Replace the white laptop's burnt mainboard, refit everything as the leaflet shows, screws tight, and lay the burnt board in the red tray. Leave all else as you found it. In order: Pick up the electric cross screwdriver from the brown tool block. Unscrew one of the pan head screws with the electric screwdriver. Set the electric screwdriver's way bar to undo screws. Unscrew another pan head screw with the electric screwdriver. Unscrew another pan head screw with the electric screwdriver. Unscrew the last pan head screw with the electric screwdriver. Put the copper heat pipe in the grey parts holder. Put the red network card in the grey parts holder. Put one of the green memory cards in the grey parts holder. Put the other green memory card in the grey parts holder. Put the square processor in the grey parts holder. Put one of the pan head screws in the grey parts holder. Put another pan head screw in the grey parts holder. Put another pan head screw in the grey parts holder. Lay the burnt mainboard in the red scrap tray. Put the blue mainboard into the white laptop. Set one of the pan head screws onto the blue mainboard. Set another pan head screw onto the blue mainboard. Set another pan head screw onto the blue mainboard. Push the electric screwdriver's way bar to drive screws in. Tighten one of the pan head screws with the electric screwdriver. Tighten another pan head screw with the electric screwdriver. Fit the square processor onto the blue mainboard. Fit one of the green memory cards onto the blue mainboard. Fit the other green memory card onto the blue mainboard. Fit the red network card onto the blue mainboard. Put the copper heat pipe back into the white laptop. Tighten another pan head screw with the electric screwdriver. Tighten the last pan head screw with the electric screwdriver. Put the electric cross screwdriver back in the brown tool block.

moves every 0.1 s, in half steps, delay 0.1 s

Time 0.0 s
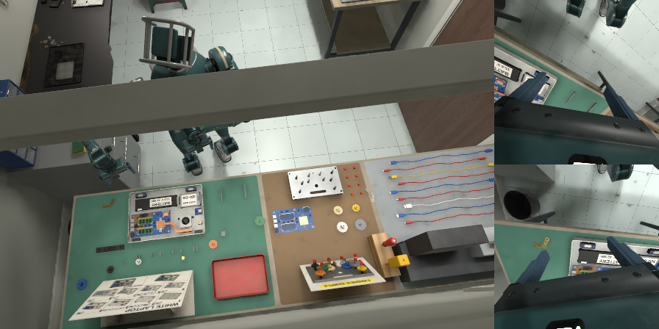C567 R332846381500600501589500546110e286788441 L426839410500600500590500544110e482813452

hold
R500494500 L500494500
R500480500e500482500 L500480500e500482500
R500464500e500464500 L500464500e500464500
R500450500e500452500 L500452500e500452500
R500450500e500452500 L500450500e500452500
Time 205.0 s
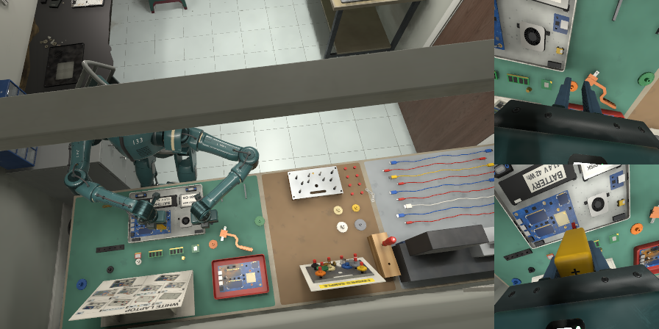C567 R387840323500600500600500504042e318786353 L439854328500600500599500512022e487804386

hold
R500506500
R500508500
hold
hold
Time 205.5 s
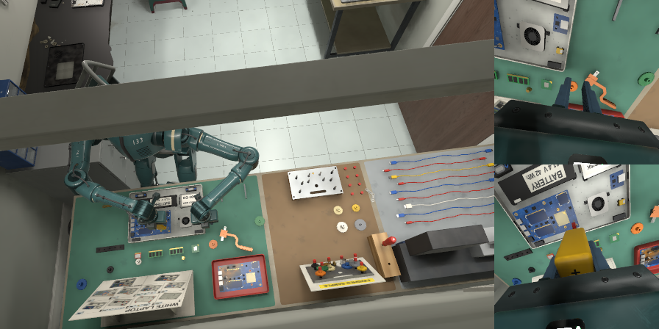C567 R387840323500600499600500504043e318786353 L439854328500600500599500512022e487804386

hold
hold
hold
hold
R500506500
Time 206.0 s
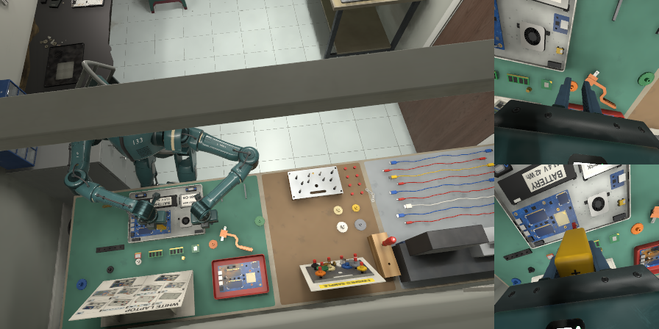C567 R387840323500600499600500504043e318786353 L439854328500600500599500512022e487804386

R500504500503498499490
R500506500502500501490
R502508501500500500490
R501510503
R500514500
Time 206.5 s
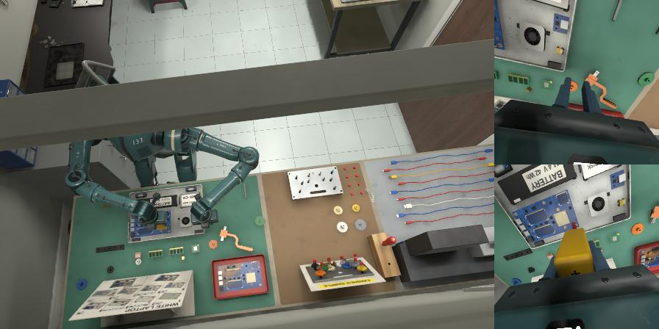C567 R387841323500600499600500504042e319786353 L439854328500600500599500512022e487804386

R500510500
hold
R500510500
hold
hold
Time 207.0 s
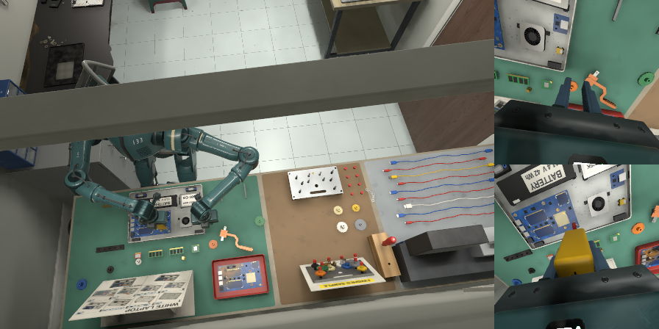C567 R387841323500600499600500503043e318787352 L439854328500600500599500512022e487804386

R501510498
R501508498
R500500500503496499490
R500490500503496499490
R502474501500498500490
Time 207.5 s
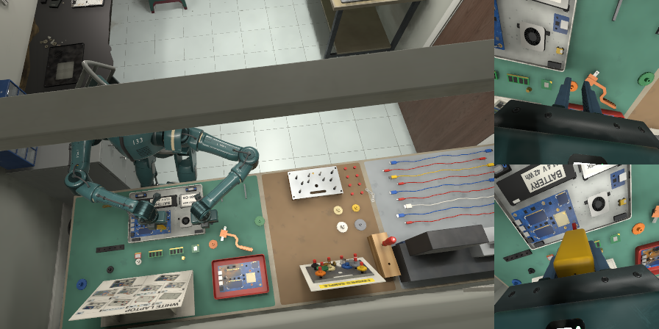C567 R387842323500600500600500504043e318787352 L439854328500600500599500512022e487804386

R501468503
R499470502
R498482499
hold
hold
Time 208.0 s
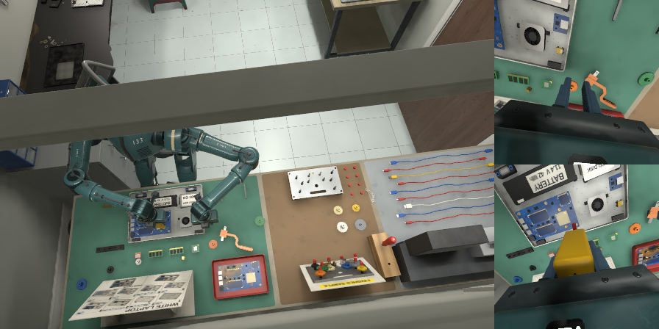C567 R387837323500600500600500505043e318785353 L439854328500600500599500512022e487804386

hold
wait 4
R500506500
R500516500
R500522500
R501518498
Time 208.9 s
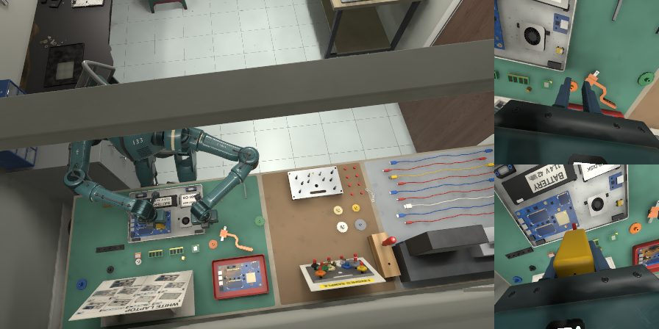C567 R387838323500600500600500505043e318785353 L439854328500600500599500512022e487804386

R501510498
hold
hold
hold
R500500500
R500504500
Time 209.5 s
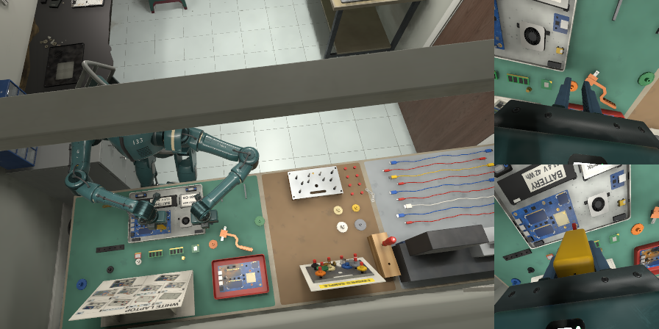C567 R388841323500600500600500505043e318787352 L439854328500600500599500512022e487804386

R499508502
R499510502
R500510500
hold
hold
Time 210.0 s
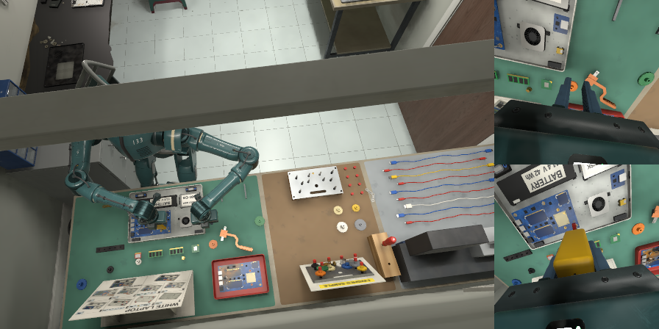C567 R387842323500600499600500503043e318787352 L439853328500600500599500512022e487804386

hold
hold
hold
R500508500503498499500
R500506500
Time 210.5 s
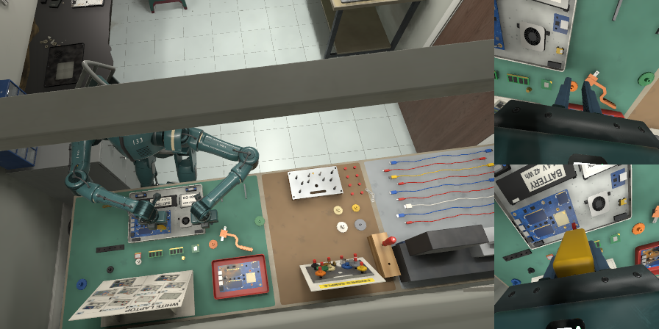C567 R387842323500600499600500503043e318788352 L439854328500600500599500512022e487804386

hold
hold
hold
R501498503
R501488503
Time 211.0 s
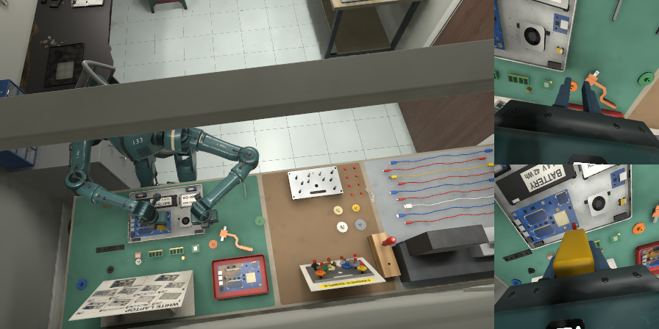C567 R387842323500600499600500504043e318788352 L439854328500600500599500512022e487804386

R501480503
R499474504
hold
R500492500
hold
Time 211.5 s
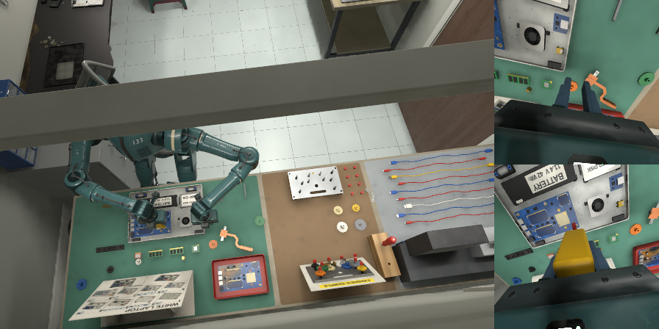C567 R387839324500600500600500505043e318786353 L439854328500600500599500512022e487804386

hold
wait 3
R499502497
R498508496
R498512496
R499510497
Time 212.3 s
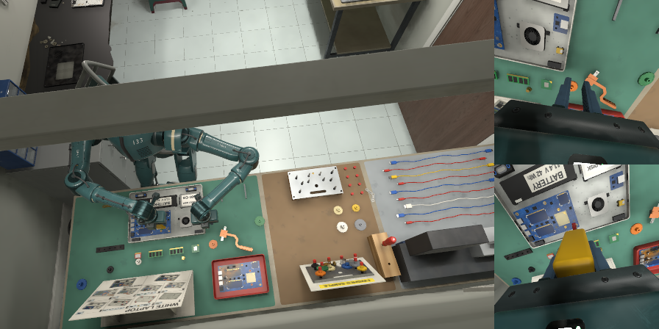C567 R387840323500600500600500505043e318787352 L439854328500600500599500512022e487804386

R499504497
hold
R500498500
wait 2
R500502500
R500506500
R500510500
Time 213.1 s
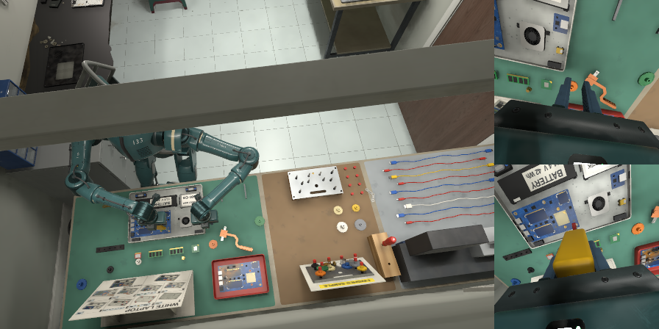C567 R387841322500600500600500505043e318788352 L439854328500600500599500512022e487804386

R502510501
R500510500
R500510500
hold
hold
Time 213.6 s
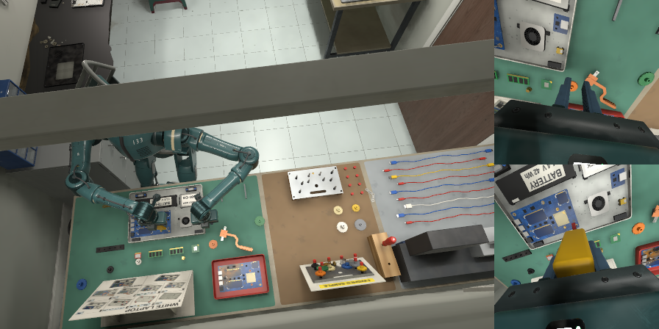C567 R387842322500600500600500504043e318788352 L439854328500600500599500512022e487804386

hold
hold
R500510500
R500512500
R500514500
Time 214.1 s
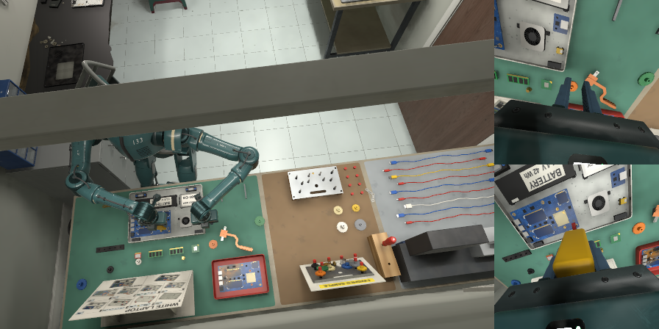C567 R387842322500600500600500503043e318788352 L439854328500600500599500512022e487804386

hold
hold
R501512503
R501512503
hold
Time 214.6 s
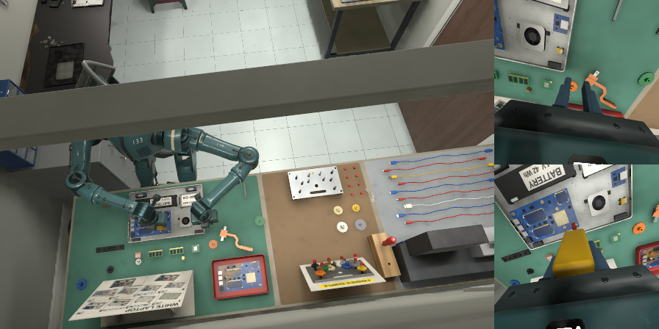C567 R387843322500600499600500503042e318789352 L439854328500600500599500512022e487804386

R500512500
hold
hold
hold
hold
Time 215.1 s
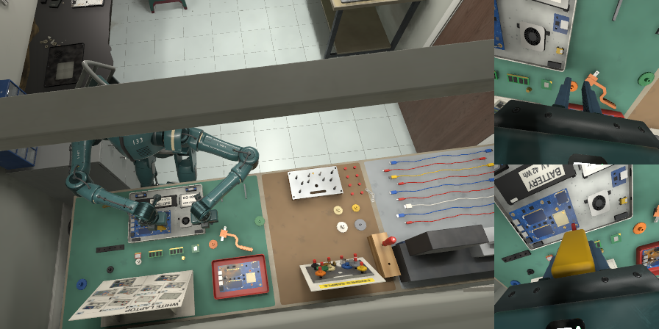C567 R387844322500600499600500503042e318789352 L439854328500600500599500512022e487804386

hold
R501504503
R501496503
R499482504
R499470504
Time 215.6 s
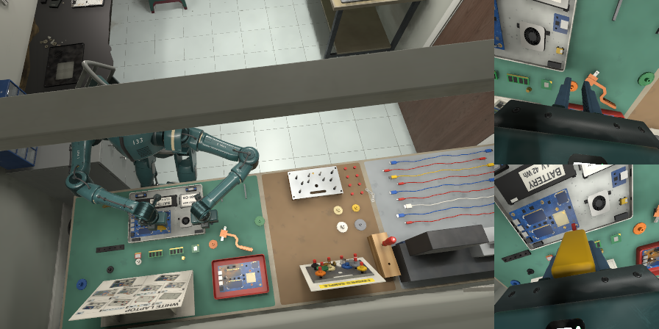C567 R387843323500600499600500504043e318789352 L439854328500600500599500512022e487804386

R499464504
R501474503
R502486501
hold
hold
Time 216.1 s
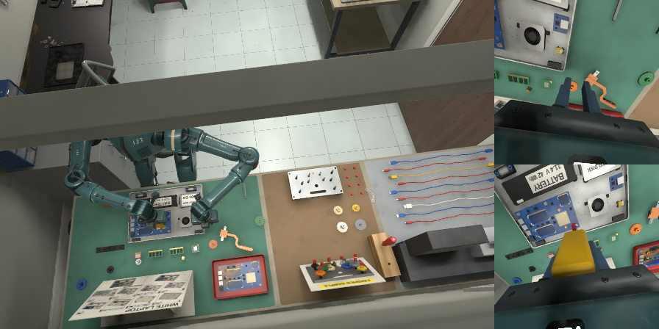C567 R387838323500600500600500505043e318787352 L439854328500600500599500512022e487804386

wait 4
R499508497
R498518496
R499524494
R499522494
R499514497
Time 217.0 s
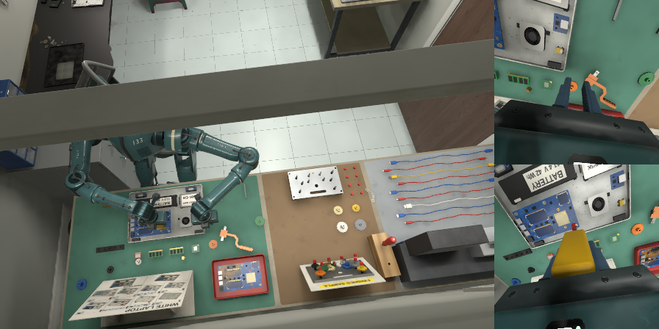C567 R387841323500600500600500505043e318788352 L439854328500600500599500512022e487804386

hold
hold
hold
R500500500
R500504500
R500508500
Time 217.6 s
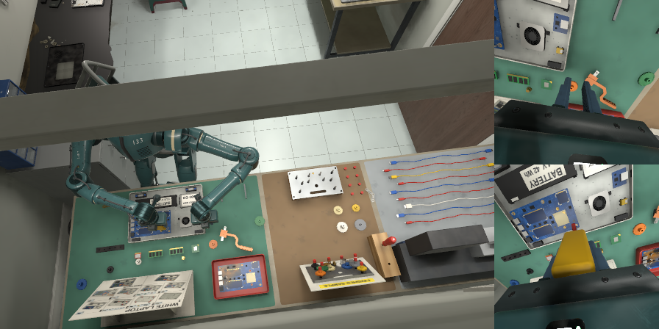C567 R387843322500600500600500505043e318790352 L439854328500600500599500512022e487804386

R500510500
R500512500
R500508500
hold
hold
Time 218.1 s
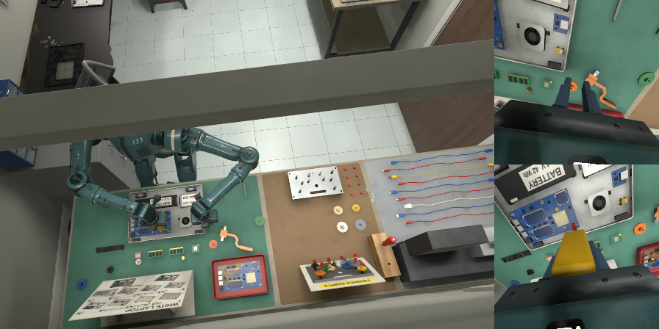C567 R387844322500600500600500503043e318790352 L439854328500600500599500512022e487804386

hold
hold
hold
R499506502500496500490
R499506502500496500490
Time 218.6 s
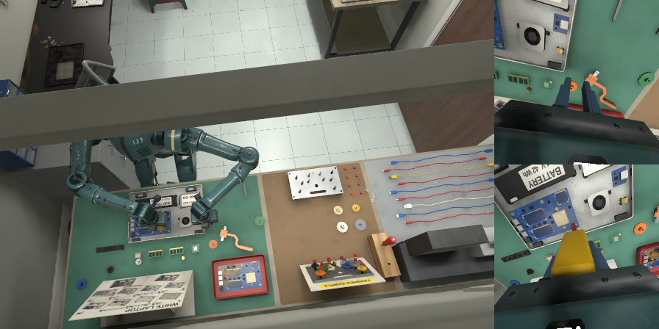C567 R387844322500600500600500503042e318790352 L439854328500600500599500512022e487804386

R500506500502498501490
hold
hold
hold
hold
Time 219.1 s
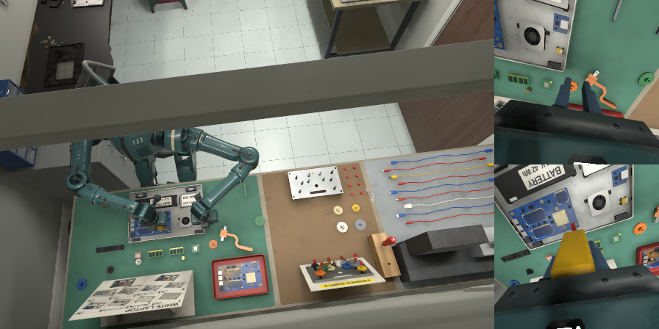C567 R387844322500600499600500504042e318790352 L439854328500600500599500512022e487804386

hold
hold
hold
hold
R499502502
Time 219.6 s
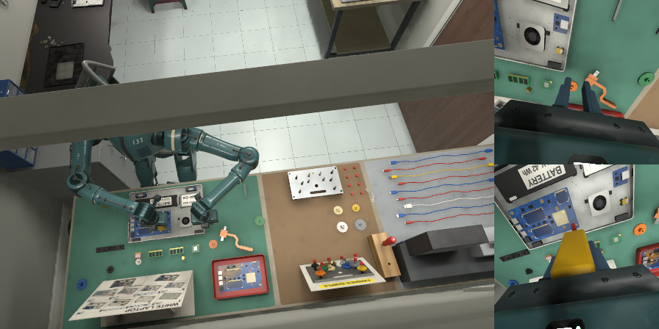C567 R387844322500600499600500505042e318790352 L439854328500600500599500512022e487804386

R499502502
hold
R499504502
R499506502
hold
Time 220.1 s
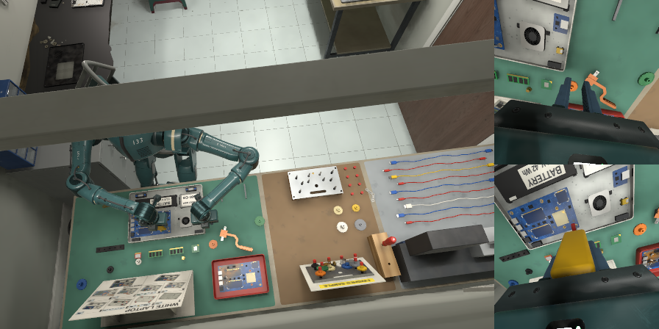C567 R387845322500600499600500505042e318790352 L439854328500600500599500512022e487804386

hold
hold
hold
hold
hold
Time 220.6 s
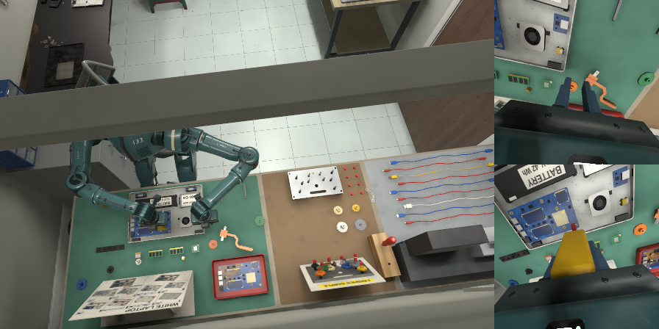C567 R387845322500600499600500505042e318790352 L439854328500600500599500512022e487804386

hold
R499510502
R499512502
R500514500
hold
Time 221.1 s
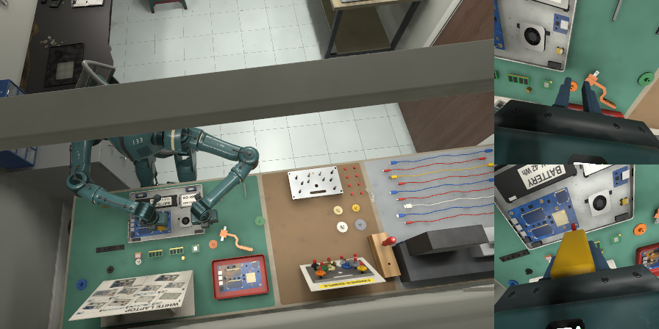C567 R387845322500600499600500505042e318790352 L439853328500600500599500512022e487804386

R500516500
hold
hold
hold
hold
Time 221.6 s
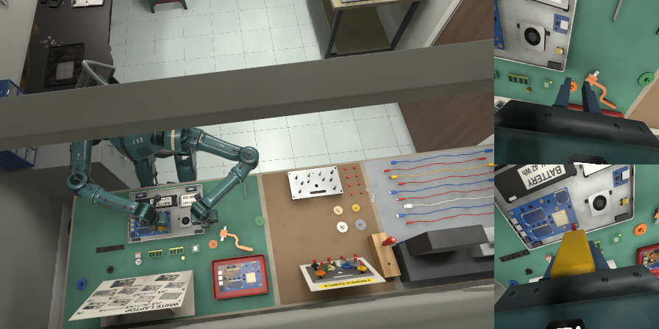C567 R387845322500600499600500505042e318791352 L439854328500600500599500512022e487804386

R499514502
hold
R499516502
hold
hold
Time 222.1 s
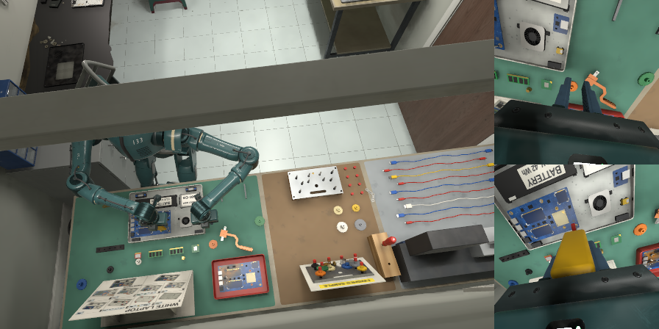C567 R387845322500600499600500505042e318791352 L439853328500600500599500512022e487804386

hold
R500514500
hold
hold
hold
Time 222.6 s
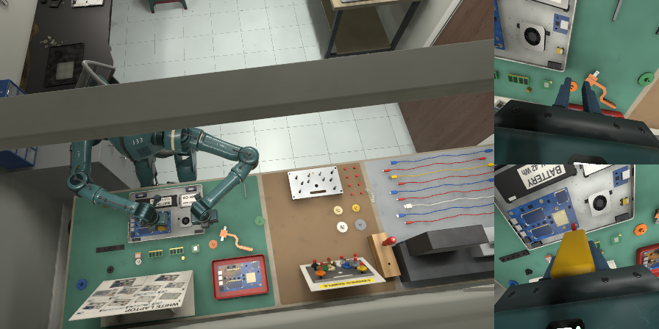C567 R387845322500600499600500505042e318791352 L439854328500600500599500512022e487804386

hold
R499514502
hold
R500516500
hold
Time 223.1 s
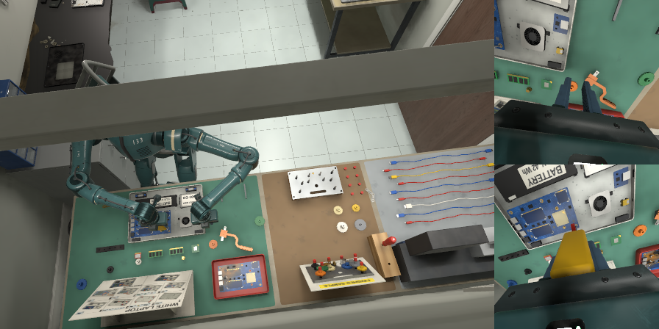C567 R387845322500600499600500506042e318791352 L439853328500600500599500512022e487804386

hold
hold
hold
hold
R497506501
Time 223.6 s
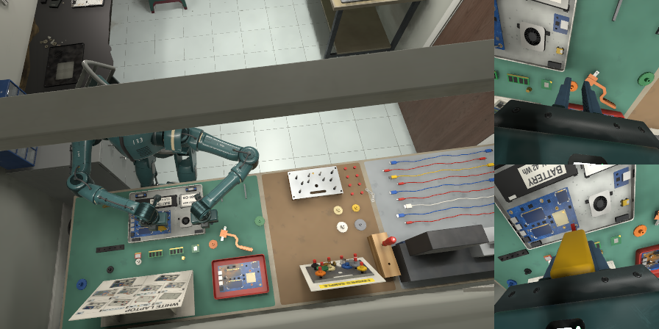C567 R387845322500600499600500506042e318791352 L439853328500600500599500512022e487804386

R496492502
R486472513
R471454531
R450460555
R430478573
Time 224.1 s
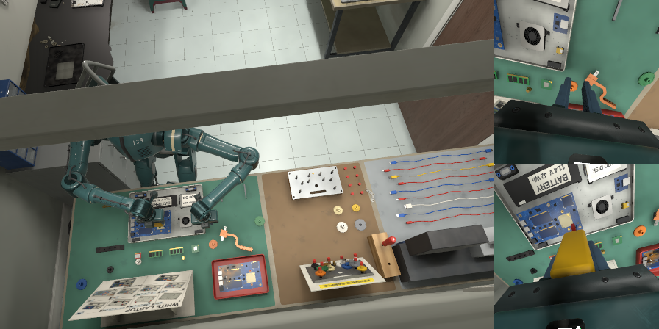C567 R383839326500600500600500505042e314788351 L439854328500600500599500512022e487804386

R422492582501500498500e400488497
R426498580e413486503
R446510560
R469518534
R488514514
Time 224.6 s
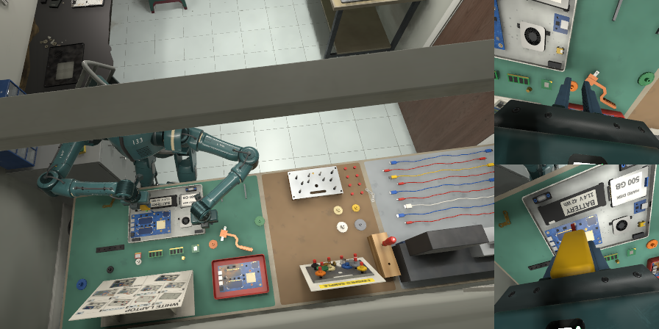C567 R367840344500600499600500505042e293785351 L439853328500600500599500512022e487804386

R496504502
R500498500
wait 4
R501504496
R500508493
R500512490
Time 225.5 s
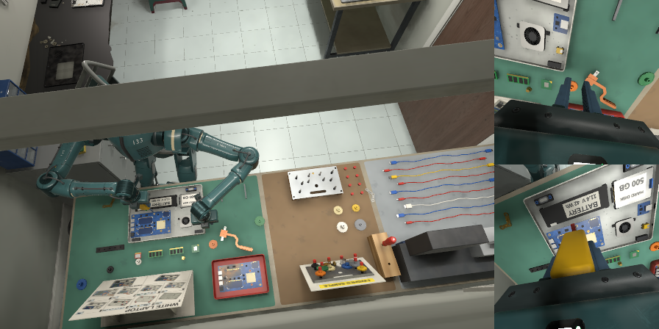C567 R366842344500600500600500505042e291787351 L439854328500600500599500512022e487804386

R501510491
R501508496
R501502498
hold
hold
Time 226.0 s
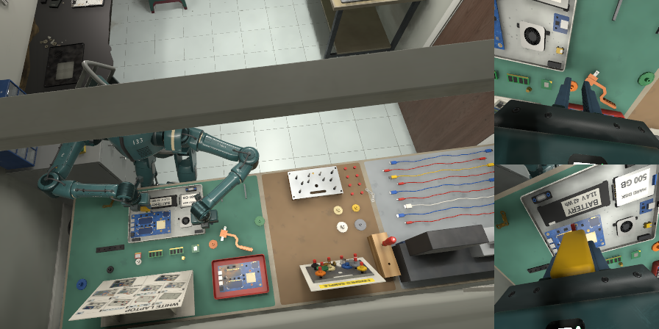C567 R366844343500600500600500505042e291788351 L439854328500600500599500512022e487804386

R500500500
R500504500
R500508500
R498510499
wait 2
R500508500
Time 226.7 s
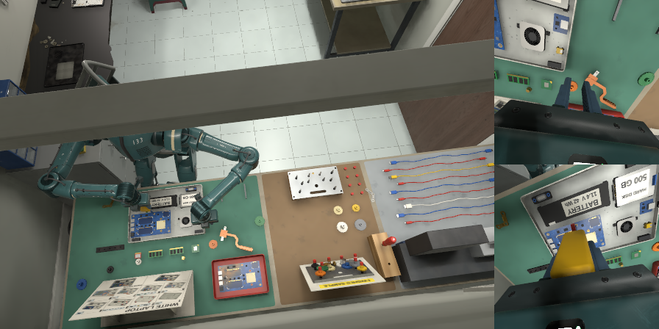C567 R366844343500600500600500505042e291788351 L439854328500600500599500512022e487804386

hold
hold
L500500500
hold
R500506500
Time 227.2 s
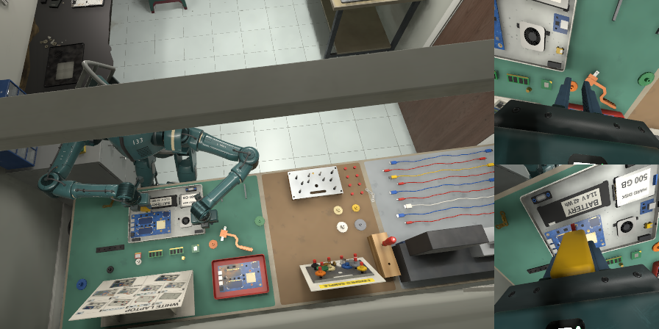C567 R366844343500600500600500505042e291789350 L439854328500600500599500512022e487804386

hold
hold
hold
hold
hold
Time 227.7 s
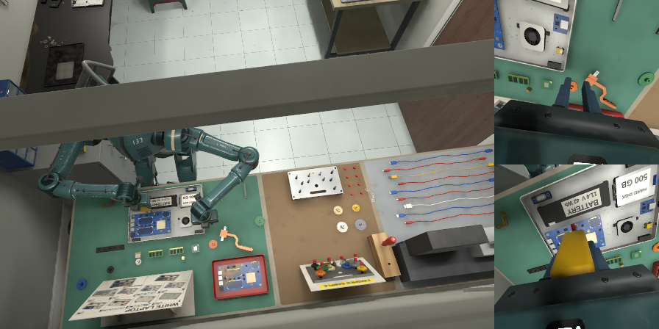C567 R366844343500600500600500505042e291789350 L439854328500600500599500512022e487804386

hold
hold
hold
R498506499
hold
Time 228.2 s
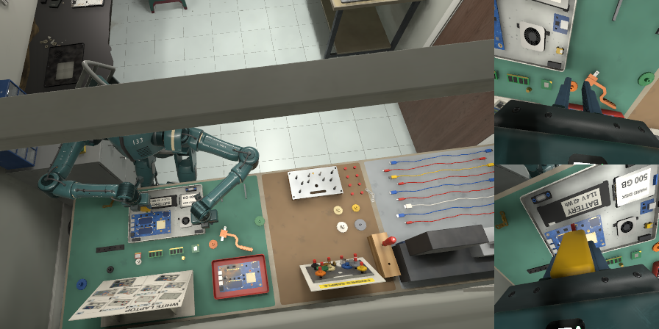C567 R366844343500600500600500505042e291789350 L439854328500600500599500512022e487804386

hold
R501506498
hold
hold
hold
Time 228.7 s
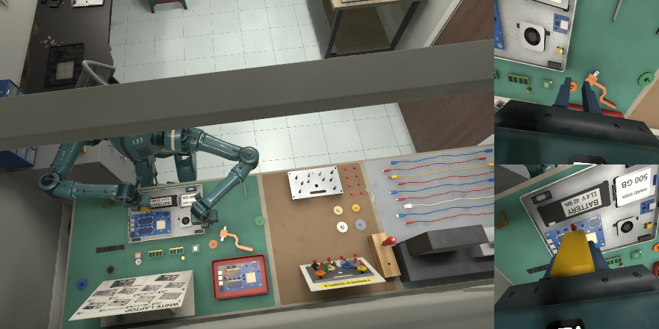C567 R366844343500600500600500505042e291789350 L439854328500600500599500512022e487804386

hold
hold
R500506500
hold
hold
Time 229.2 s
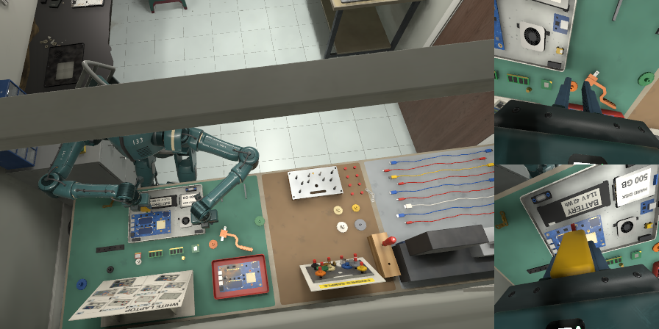C567 R366845343500600500600500505042e291789350 L439854328500600500599500512022e487804386

hold
hold
hold
R498502499
R500498500
